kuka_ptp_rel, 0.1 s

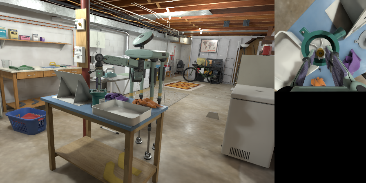R joints -40 114 87 79 67 97 1, 790 -21 168, 0 0 -100, -67 -75 0, 31. Torso joints 587. Base. Camera 1850 999 478, -83 -50 -22, -53 85 5

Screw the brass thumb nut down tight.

PTP_REL {A1 0.06, A2 -0.28, A3 -0.27, A4 -0.07, A5 0.28, A6 0.30, A7 -12.97}
